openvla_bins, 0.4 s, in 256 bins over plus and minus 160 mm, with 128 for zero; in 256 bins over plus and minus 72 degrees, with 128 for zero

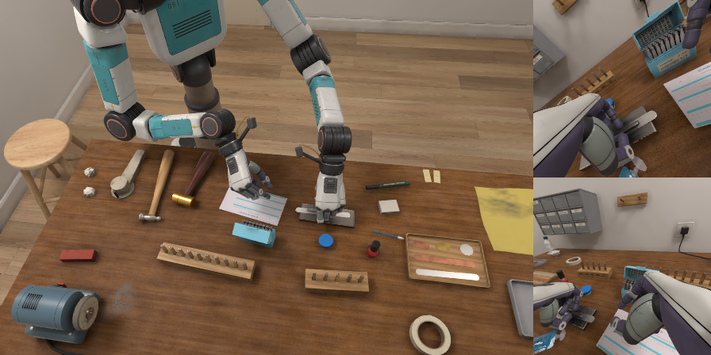R 2 35 956, 69 49 53, -15 82 -55, 2, tips 15 33 122, 16 63 122, 6 36 87, -9 31 78, -18 32 71. L 149 98 1000, -1 56 83, 6 -82 56, 0, tips 17 -36 104, 19 -59 104, 6 -36 87, -8 -32 78, -18 -32 70. Camera 896, -5 -56 -83

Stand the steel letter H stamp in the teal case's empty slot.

130 128 128 128 128 128 7 128 128 128 128 128 128 128 128 128 128 128 128 128 128 128 130 127 128 128 128 128 0 128 128 128 128 129 127 127 128 128 128 128 129 128 127 129
